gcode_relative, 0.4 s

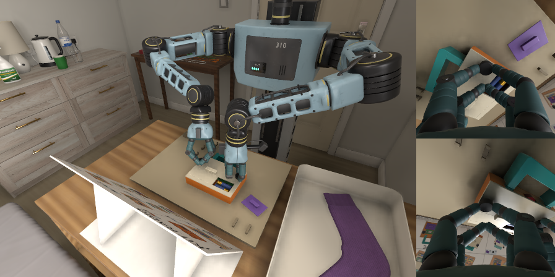R 478 -87 72, 34 16 -93, -43 90 0, 17, tips 19 -16 130, 19 17 131, -19 5 127, -19 -5 127. L 476 37 65, 2 -3 -100, 84 55 0, 17, tips 19 17 130, 19 -17 131, -19 -6 127, -19 4 127. Base. Camera 914 242 563, -67 -45 -59, -53 85 -4

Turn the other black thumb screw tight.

T1 G91 G1 X0.0 Y0.0 Z0.0 A0.0 B0.0 C0.0 S29.0
T1 M100 (thumb) 0.5 -24.4 8.8
T1 M100 (index) 0.0 34.0 15.2
T1 M100 (middle) 0.0 26.3 13.0
T1 M100 (ring) 0.0 -26.3 13.0
T2 G91 G1 X0.0 Y0.0 Z0.0 A0.0 B0.0 C0.0 S29.0
T2 M100 (thumb) 0.4 24.3 8.0
T2 M100 (index) -1.0 -32.5 14.9
T2 M100 (middle) 0.0 -27.5 13.6
T2 M100 (ring) 0.0 28.7 13.7
